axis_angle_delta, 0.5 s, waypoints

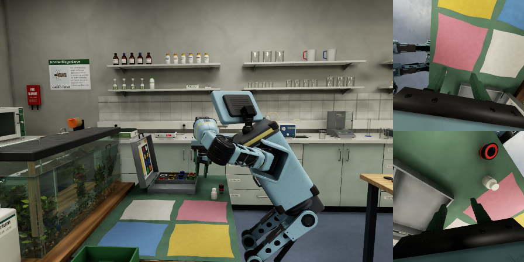R 422 -13 121, 10 18 -98, -80 60 3, 56. L 400 199 254, 1 0 -100, 100 -1 1, 55. Base. Camera 313 1511 579, 9 -99 -12, -100 -9 -1

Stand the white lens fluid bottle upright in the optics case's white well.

right position: -7.3 6.7 -1.0; rotation: 0.12 -0.17 0.98 16.9; gripper: 5.9
left position: 0.0 0.0 0.0
base: 0.0 0.0 0.0
